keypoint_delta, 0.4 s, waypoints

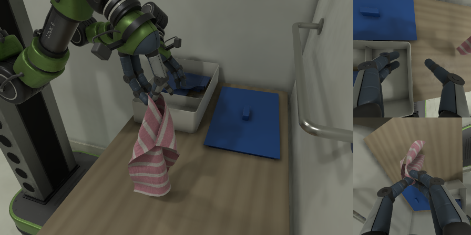R -53 260 439, 16 99 -5, -80 16 58, 0, tips 0 -5 146, 12 3 148, -12 3 148. L -8 403 730, 45 82 -36, -43 -15 -89, 53, tips 0 35 146, 12 -34 147, -12 -34 147. Base. Camera 574, 0 58 81, 100 1 0

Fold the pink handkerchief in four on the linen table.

R500493499t500534475i500470481m500470481 L500499500498499495501500503t500500500i500499500m500500500 B500500500
